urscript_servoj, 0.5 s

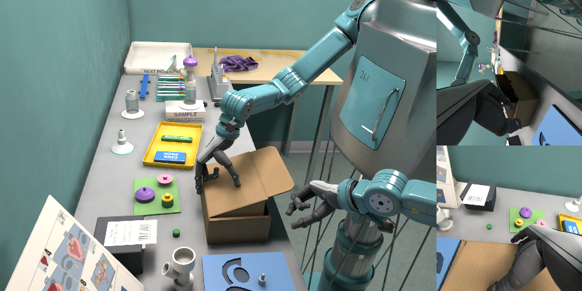R joints 43 2 -47 71 25 -79 82, 509 29 99, -21 53 -83, 81 -39 -45, 68, tips 16 -9 122, 15 105 123, 6 44 74. L joints 6 66 -38 126 57 -26 -61, 368 203 135, 65 -6 -76, 4 100 -4, 13, tips 15 -27 124, 15 -66 125, 6 -44 74. Torso joints 480. Base. Camera 681 766 684, -19 -84 -52, -98 18 6
servoj([0.7555, 0.0277, -0.8209, 1.2441, 0.4427, -1.3753, 1.4266]) # right
rq_move(74) # right
set_thumb([0.016, -0.009, 0.122]) # right
set_index([0.015, 0.105, 0.123]) # right
set_middle([0.006, 0.044, 0.074]) # right
servoj([0.1009, 1.1519, -0.6689, 2.2045, 0.9961, -0.4515, -1.0634]) # left
rq_move(221) # left
set_thumb([0.015, -0.027, 0.124]) # left
set_index([0.015, -0.066, 0.125]) # left
set_middle([0.006, -0.044, 0.074]) # left
set_torso([0.480])
set_base([0.000, 0.000, 0.0000])

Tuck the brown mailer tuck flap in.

servoj([0.6852, 0.0638, -0.9253, 1.3692, 0.2399, -1.3134, 1.4887]) # right
rq_move(77) # right
set_thumb([0.013, -0.007, 0.122]) # right
servoj([0.3671, 1.0157, -0.7412, 2.1977, 1.1936, -0.9232, -0.9003]) # left
rq_move(220) # left
set_index([0.016, -0.066, 0.125]) # left
set_base([0.000, 0.000, -0.0001])
